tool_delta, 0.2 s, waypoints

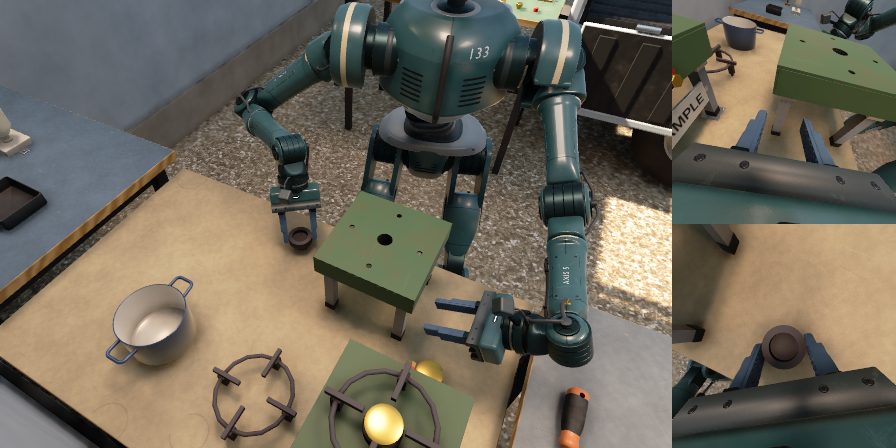R -97 764 655, 6 92 -38, -99 1 -13, 55. L 170 676 384, -80 42 43, 48 0 88, 47. Base. Camera 803, -1 74 67, 100 2 0

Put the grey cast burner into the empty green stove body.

R513499470499501499490 L499501500500501501500 B500500500
